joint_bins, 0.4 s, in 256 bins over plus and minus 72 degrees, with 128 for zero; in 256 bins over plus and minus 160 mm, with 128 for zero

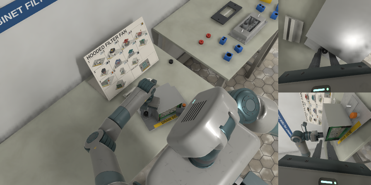R joints -58 35 9 122 -22 23 -34, 298 -313 121, 84 51 -19, -26 7 -96, 21. L joints 49 -14 -84 72 -132 91 20, 443 -232 23, 0 0 -100, -90 -44 1, 30. Torso joints 923. Camera 16 247 1273, 37 -37 -85, -72 -70 -1

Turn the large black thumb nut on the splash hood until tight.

128 128 128 128 128 128 128 42 135 128 119 128 137 122 84 35 128
